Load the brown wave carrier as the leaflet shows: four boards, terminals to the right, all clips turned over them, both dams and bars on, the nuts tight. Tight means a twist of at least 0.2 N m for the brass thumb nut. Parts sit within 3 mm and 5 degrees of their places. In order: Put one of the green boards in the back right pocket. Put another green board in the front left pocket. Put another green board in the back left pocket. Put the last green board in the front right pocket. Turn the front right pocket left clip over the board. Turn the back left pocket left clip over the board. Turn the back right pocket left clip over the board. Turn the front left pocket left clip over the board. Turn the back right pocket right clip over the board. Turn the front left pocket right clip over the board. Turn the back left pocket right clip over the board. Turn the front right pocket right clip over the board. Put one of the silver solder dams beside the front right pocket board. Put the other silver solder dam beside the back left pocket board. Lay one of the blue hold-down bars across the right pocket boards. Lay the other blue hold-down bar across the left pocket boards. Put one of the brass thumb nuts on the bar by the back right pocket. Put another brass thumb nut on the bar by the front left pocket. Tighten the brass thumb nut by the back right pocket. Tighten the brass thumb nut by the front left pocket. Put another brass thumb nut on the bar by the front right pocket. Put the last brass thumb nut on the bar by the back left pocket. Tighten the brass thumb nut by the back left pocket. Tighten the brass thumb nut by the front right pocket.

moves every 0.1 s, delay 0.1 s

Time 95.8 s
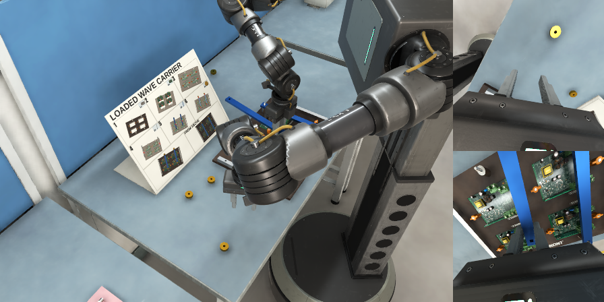C547 R541745494500600501568499573021e504653531 L503744413500600501400500504045e515641360

R528502455499490500500e512508443 L472507458499475500500
R525505460499492500500 L482508472499483500500
R517507471499494500500 L491508486500492500500
R510506485 L497505496500497500500
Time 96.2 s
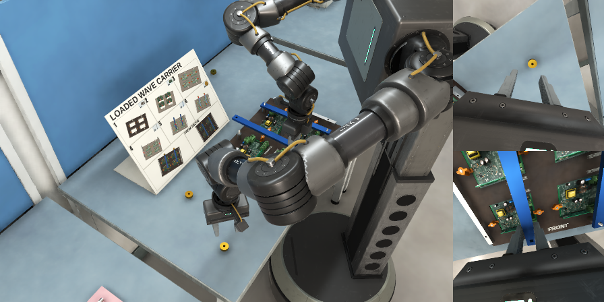C547 R551747477500600501558500581021e509656512 L493746398501600500404501474045e519642355

hold
R500499501500500500500 L500499502
hold
hold
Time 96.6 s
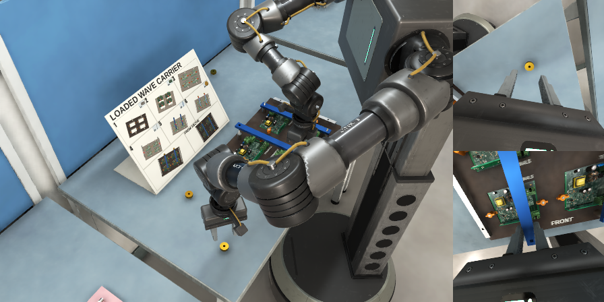C547 R553748474501600500557500582021e509657511 L493747397501600500404501472045e519643355

R500503500
R500507500
R500508501
R500506501
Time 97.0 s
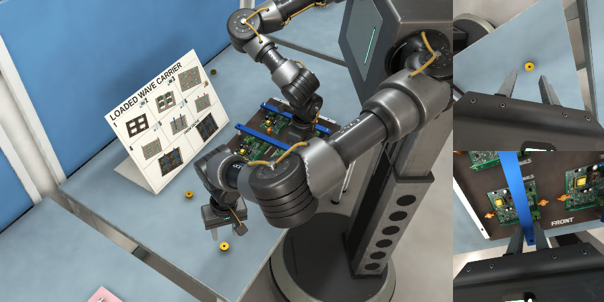C547 R553750474501600500557500582021e510659512 L493747397501600500404501472045e519643355

R500505500
R500504500
R500503500
hold
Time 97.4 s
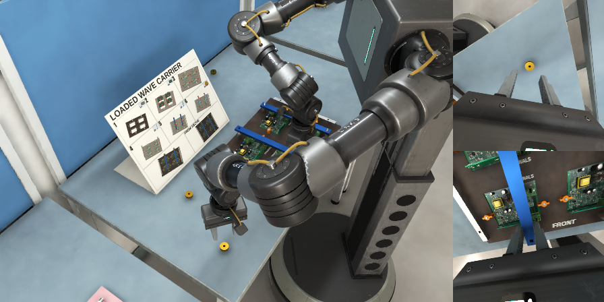C547 R553752474501600500557500582021e510660512 L493747397501600500404501472045e519643355

hold
hold
R500503500
R500507500
R500509500
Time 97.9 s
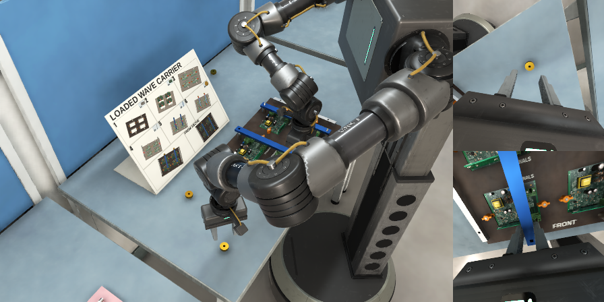C547 R553753474501600500557500582021e511662512 L493747397501600500404501472045e519643355

R500507501
R500504501
R500502500500500500511
hold
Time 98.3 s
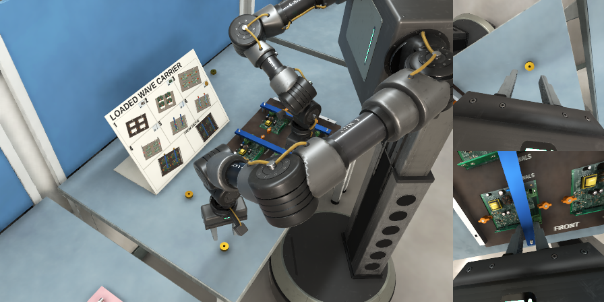C547 R553756474501600500557500582021e511663513 L493747397501600500404501472045e519643355

hold
hold
hold
hold
R500489501
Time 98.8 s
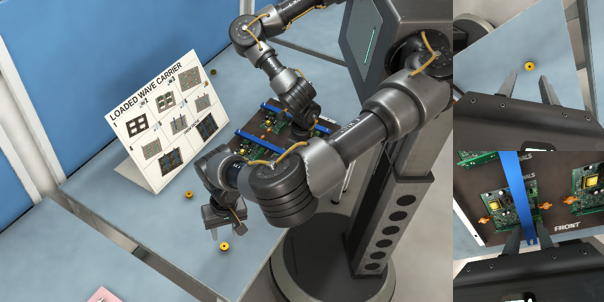C547 R553756474501600500557500582032e511663513 L493747397501600500404501472045e519643355

R498478500500499500500
R486469497500492500500 L500500500500495500500
R472468493500484500500 L500500500500490500500
R455474491500475501500 L500500500500484500500
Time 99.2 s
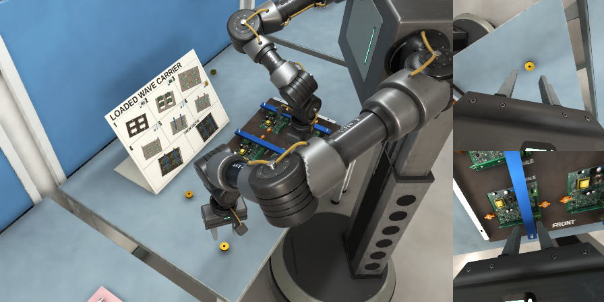C547 R549747474501600500551500586032e508654513 L493747397501600500405501468045e519643355

R446483489500469500513 L500499501500481500500
R441490488500466500500e491471511 L500500501500479500500e500501500
R439493487500465500500e493473507 L500500501500479500500
R439497487500465501500e496478501 L500499500500479500500
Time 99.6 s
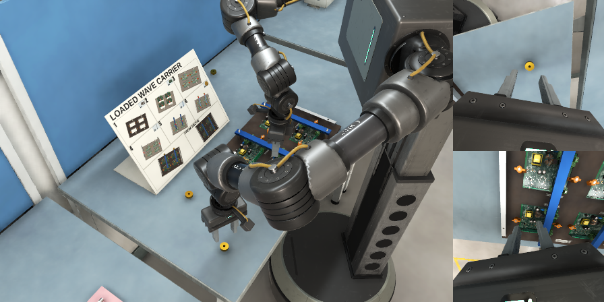C547 R528740469501600500511500599044e504642517 L493747397500600500417501444045e520644354

R439500487499465500500e499485494 L500499500500479500500
R439503486499465500500e501488489 L500500500500478500500
R439505487499465501500e503492483 L500500500500478500500
R443509488499467501500e506502481 L500500500500480500500
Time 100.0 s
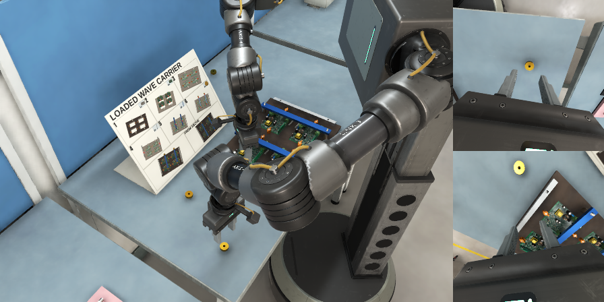C547 R503741464501600500463500593045e504637513 L493747397500600501437500422045e521645354

R448510488500470501500e509514478 L499499501500482500500
R461514491500477501500e510523481 L500500501500486500500
R474516494500484501500e510523484 L501500501500491500500
R488511498e506514492 L500499500500496500500
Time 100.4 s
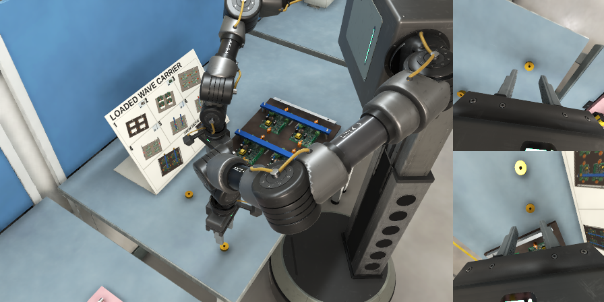C547 R484745460501600500432500573045e508643505 L492747397500600501457501410045e521646354

hold
hold
R500500501500500500500
hold
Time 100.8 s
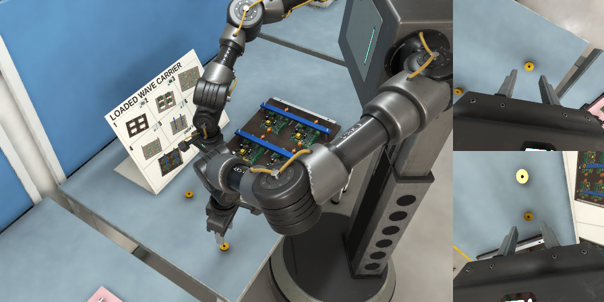C547 R482747459500600500429500570045e508645504 L493747397500600501459501409045e521646354

R500500500
hold
hold
R501518500 L499518500
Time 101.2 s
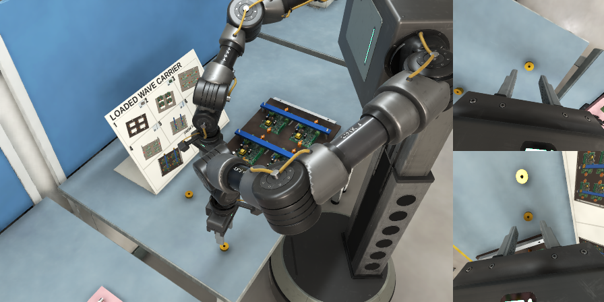C547 R482747459500600500429500570045e508645504 L492747397500600501459501409045e521646354

R501536500e514533491 L499535500
R501542500e518540487 L500542499
R499534500e518533488 L499534499
R499522500e514521491 L500522500
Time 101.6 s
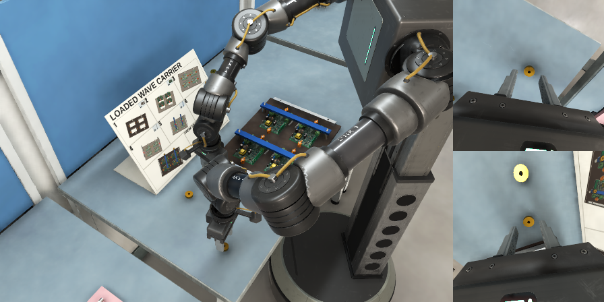C547 R482759459501600500429500570045e514658500 L492760397500600501459501409045e521655357

R501511500500500501460e508511496 L501510500500500501460
R501503501500500501460 L501502501500500501460
R501501501500500500460 L500501501500500500460
R499500500500500500466 L499500501
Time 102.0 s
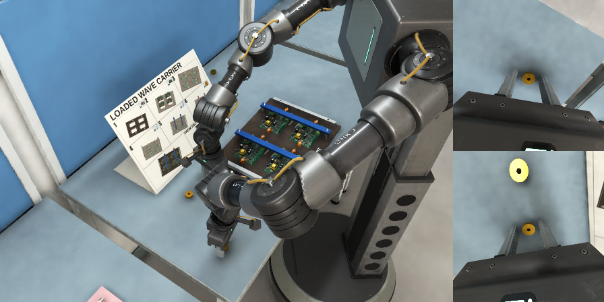C547 R482764460500600500429500570027e516661498 L492764397500600501459500409045e521657358

hold
hold
L500500500500500500460
hold
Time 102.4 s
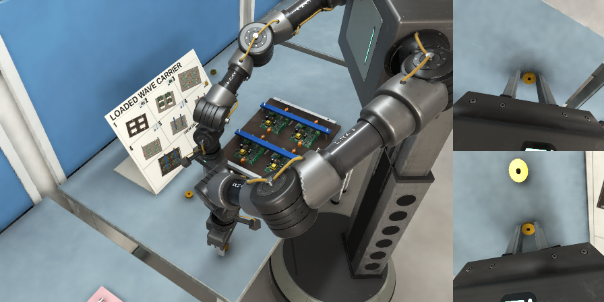C547 R482764459500600500429500570023e517661498 L492764397500600501459501409024e521657358

hold
hold
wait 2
R500488500 L500487500
R501474501 L501473500
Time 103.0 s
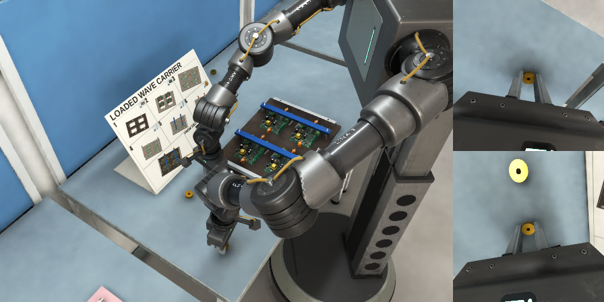C547 R482763459500600500429500570023e516660499 L492763397500600501459501409023e521656358

R501457504500498500500 L502458502
R506450509500495499500 L507451507499501500500e497470491
R515456525500485499500e475470549 L520456522499506500500e495475499
R525469543500474499500e478478563 L534469537500511499500e490486509
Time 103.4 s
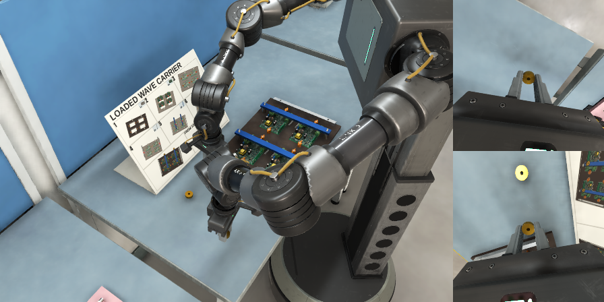C547 R484745463500600501423499563023e506647512 L495745401499600500456500410023e520645354

R531482555499467499500 L543482548500513499500e486497519
R533489558500465499500 L544489550500513499500
R534494558500464499500 L545494551500514499500e478503539
R534497557501464499500 L545496549500514499500e474498550
